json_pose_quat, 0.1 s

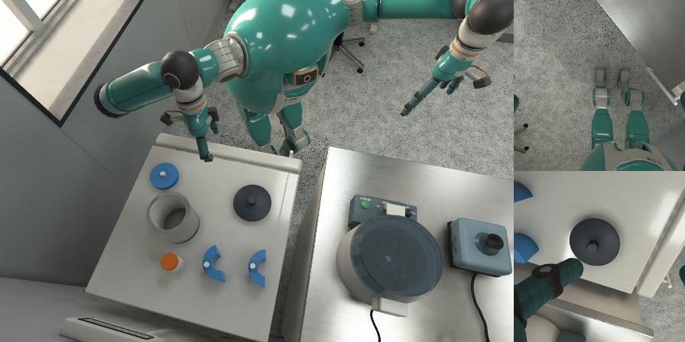R 296 -413 257, 19 -3 -98, -87 46 -18, 93, tips 0 -21 143, 12 104 128, -12 74 147. L 482 135 293, 0 0 -100, 0 -100 0, 126, tips 0 75 145, 12 -74 147, -12 -74 147. Base. Camera 682 -484 878, -39 21 -90, 52 85 -3
{"right": {"position": [0.296, -0.413, 0.257], "rotation": [0.075, -0.518, 0.850, -0.061], "gripper": 0.093, "thumb": [0.000, -0.021, 0.143], "index": [0.012, 0.104, 0.128], "middle": [-0.012, 0.074, 0.147]}, "left": {"position": [0.482, 0.135, 0.293], "rotation": [0.002, 1.000, 0.001, 0.001], "gripper": 0.126, "thumb": [0.000, 0.075, 0.145], "index": [0.012, -0.074, 0.147], "middle": [-0.012, -0.074, 0.147]}, "base": [0.000, 0.000, 0.000]}

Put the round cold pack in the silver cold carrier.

{"right": {"position": [0.279, -0.444, 0.215], "rotation": [0.087, -0.608, 0.786, -0.071], "gripper": 0.094, "thumb": [0.000, -0.022, 0.143], "index": [0.012, 0.105, 0.128]}, "left": {"position": [0.482, 0.135, 0.292], "rotation": [0.001, 1.000, 0.000, 0.001]}}
